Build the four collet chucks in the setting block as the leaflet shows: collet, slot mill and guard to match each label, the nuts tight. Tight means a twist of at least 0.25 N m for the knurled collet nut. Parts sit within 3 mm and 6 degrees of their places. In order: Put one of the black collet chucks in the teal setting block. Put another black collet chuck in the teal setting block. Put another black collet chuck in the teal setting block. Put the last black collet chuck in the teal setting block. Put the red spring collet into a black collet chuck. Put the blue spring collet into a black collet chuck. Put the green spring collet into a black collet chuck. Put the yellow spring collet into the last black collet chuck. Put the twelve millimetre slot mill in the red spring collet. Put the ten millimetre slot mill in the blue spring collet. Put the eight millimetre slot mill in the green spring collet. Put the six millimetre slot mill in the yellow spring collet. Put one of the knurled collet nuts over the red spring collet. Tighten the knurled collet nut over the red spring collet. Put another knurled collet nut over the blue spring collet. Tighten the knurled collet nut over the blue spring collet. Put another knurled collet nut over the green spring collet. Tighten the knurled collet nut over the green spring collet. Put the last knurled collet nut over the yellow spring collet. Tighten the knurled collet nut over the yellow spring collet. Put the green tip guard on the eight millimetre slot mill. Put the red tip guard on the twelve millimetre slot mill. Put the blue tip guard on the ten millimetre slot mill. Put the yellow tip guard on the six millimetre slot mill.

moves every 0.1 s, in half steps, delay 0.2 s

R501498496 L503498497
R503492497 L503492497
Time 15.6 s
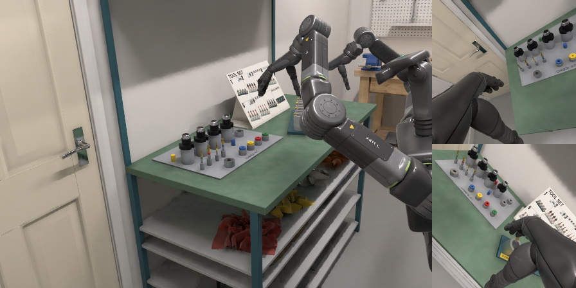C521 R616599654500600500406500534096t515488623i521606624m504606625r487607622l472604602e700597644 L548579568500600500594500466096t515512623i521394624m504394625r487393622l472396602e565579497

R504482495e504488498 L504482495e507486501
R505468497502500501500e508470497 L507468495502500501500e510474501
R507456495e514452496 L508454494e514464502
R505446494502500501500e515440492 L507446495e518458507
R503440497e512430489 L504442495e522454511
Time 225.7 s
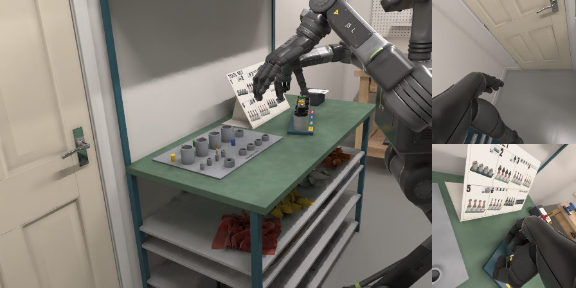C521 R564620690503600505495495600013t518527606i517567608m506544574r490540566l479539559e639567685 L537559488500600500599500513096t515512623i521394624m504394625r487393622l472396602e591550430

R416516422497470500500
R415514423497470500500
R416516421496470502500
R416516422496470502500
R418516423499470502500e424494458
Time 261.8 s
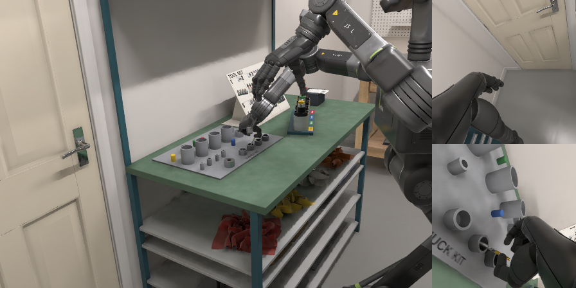C521 R533650657531585542419500559008t518530607i518564608m506543574r490541565l478539559e594570664 L536559488500600500599500513096t515512623i521394624m504394625r487393622l472396602e591550429

R507486508467498523500
R508486506469500524500
R508488506469500524500
R507490508467500523500
R508490509467498523500
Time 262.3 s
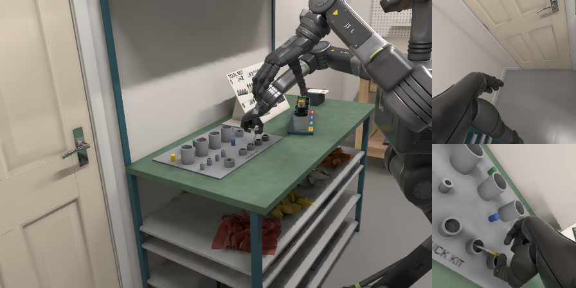C521 R533647657513598517419500559009t518530607i518564608m506543574r490541565l478539559e609570675 L536559488500600500599500513096t515512623i521394624m504394625r487393622l472396602e591550429

R508490509469498521500
R508492509470500523500
R508494509469500521500
R510494510467500523500
R510494510467498523500
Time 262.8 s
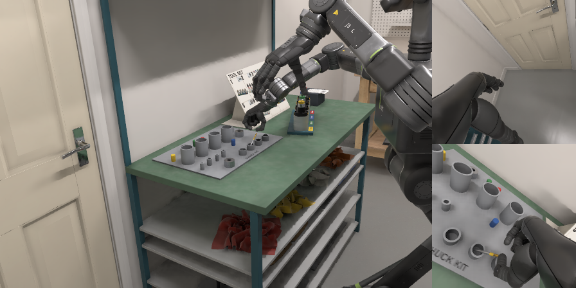C521 R534645658491599488419500558009t518530607i518564608m506543574r490541565l478539559e628573683 L537559488500600500599500513096t515512623i521394624m504394625r487393622l472396602e591550429

R509496512467500523500
R509496512467500523500
R510498513469500521500
R510498513470498523500
R512500511469498521500
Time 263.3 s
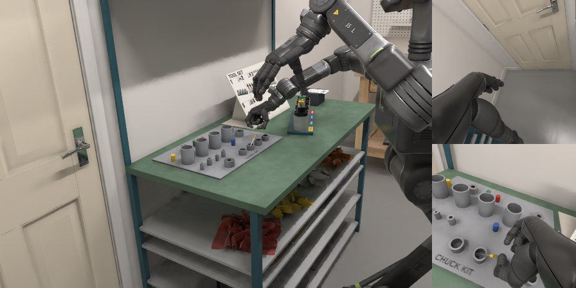C521 R535644660475590464418501557009t518530607i518564608m506543574r490541565l478539559e639576685 L537559488500600500599500513096t515512623i521394624m504394625r487393622l472396602e591550429

R512500511473500519500
R509502512482500514500
R506500509491500508500
R502500504
hold
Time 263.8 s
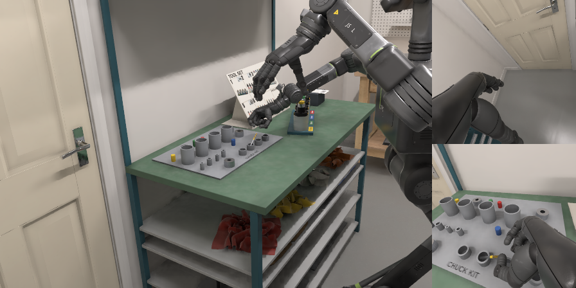C521 R537644663461573444418500557009t518530607i518564608m506543574r490541565l478539559e647577686 L537559488500600500599500513096t515512623i521394624m504394625r487393622l472396602e591550429

hold
hold
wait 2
R500498497
R498498496
hold
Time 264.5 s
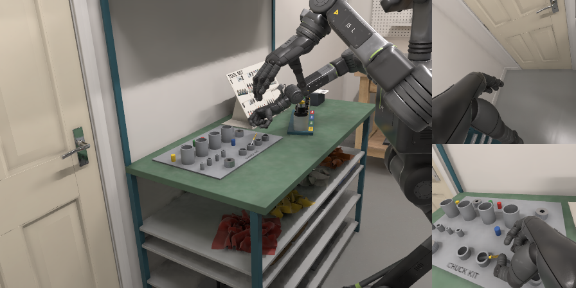C521 R537644663461572443418500557009t518530607i518564608m506543574r490541565l478539559e647577686 L537559488500600500599500513096t515512623i521394624m504394625r487393622l472396602e591550429

hold
hold
R503510502
R504522501497502500500
R499526494
R491524486
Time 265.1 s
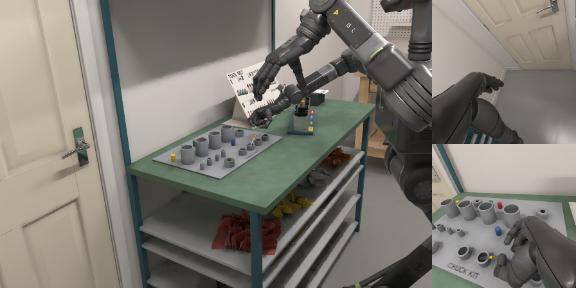C521 R538645663461572443418500557009t518530607i518564608m506543574r490541565l478539559e646578686 L537559488500600500599500513096t515512623i521394624m504394625r487393622l472396602e591550429

R486520482499500502500
R487518480
R489512484
R494506488
R496502495
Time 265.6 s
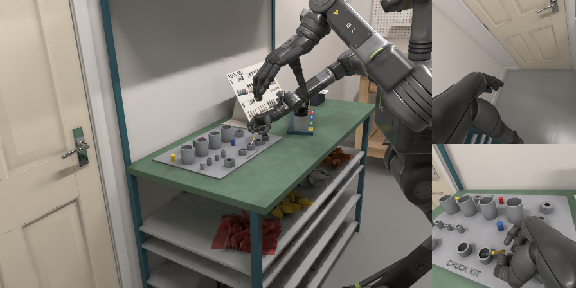C521 R535651660460571442418500557009t518530607i518564608m506543574r490541565l478539559e643581686 L537559488500600500599500513096t515512623i521394624m504394625r487393622l472396602e591550429

R500498497
hold
hold
hold
R501502498
R501504498
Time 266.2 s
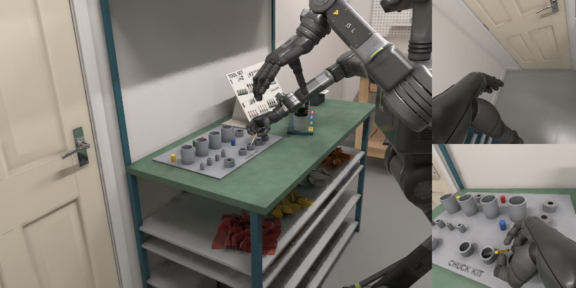C521 R535652658460571442418500557009t518530607i518564608m506543574r490541565l478539559e642582685 L537559488500600500599500513096t515512623i521394624m504394625r487393622l472396602e591550429

hold
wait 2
Rt500505500i501495500
hold
Ri501495500
Ri500495500
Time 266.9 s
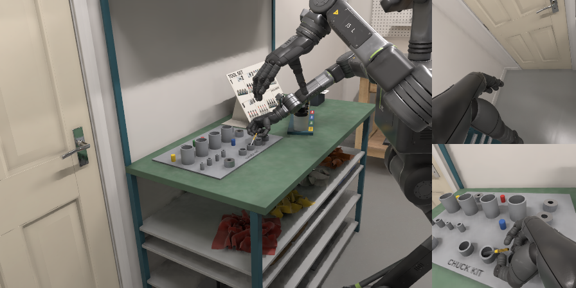C521 R535652658460571442418500557007t518531607i518563608m506543574r490541565l478539559e642583685 L537559488500600500599500513096t515512623i521394624m504394625r487393622l472396602e591550429

Ri500495500
Rt499501500i500495500
Rt500502500i501495500
Rt500503500
Rt500501499i500499499
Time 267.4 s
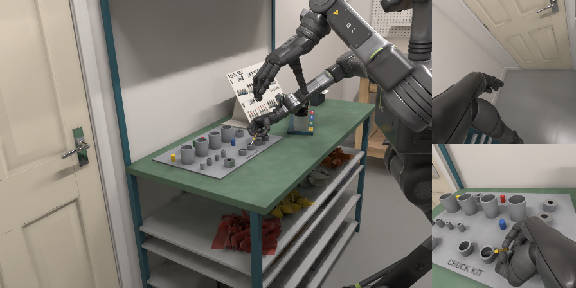C521 R535652658460571442418500557000t517536607i519555608m506543574r490541565l478539559e642583685 L537559488500600500599500513096t515512623i521394624m504394625r487393622l472396602e591550429

Rt501503497i501497497m500500497r500500498l500500498
R500496500t501504497r500500497l501500497
R505494504t501505498i501495498m500500497
R503488502505500496500m500500497r500500497l501501497
R500486497514500491500m500500497r500500497
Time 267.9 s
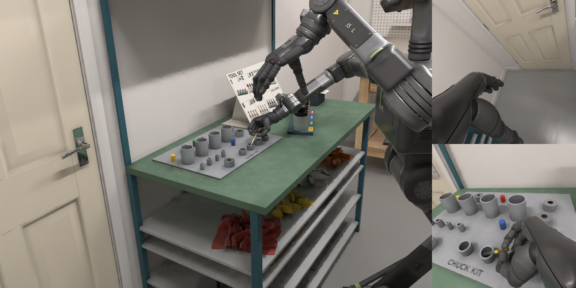C521 R535652658460571442418500557000t518536606i520554607m506543572r490541564l478539558e642583685 L537559488500600500599500513096t515512623i521394624m504394625r487393622l472396602e591550429

R493482490522500484500m500500497l500500498e484480501
R492484487526500482500t500503498i500497498m500500497r500501497l500500498
R491482486526500482500t500502499l500501498
R492486487523500483500i500498499m500501499r500501499l500501499
R491484486523500483500r500501501l500500501
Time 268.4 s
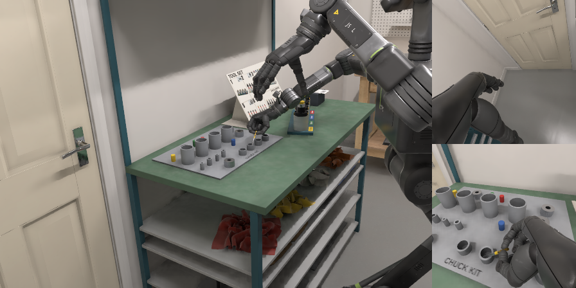C521 R534649658466581452418500557000t518537606i520553608m506543567r490541560l479540554e640579685 L537559488500600500599500513096t515512623i521394624m504394625r487393622l472396602e591550429

R492486487525500484500m500500501
R491486486526498482500m500500502r500500501
R491486486526500482500
R489488484523500483500
R488490483525500484500
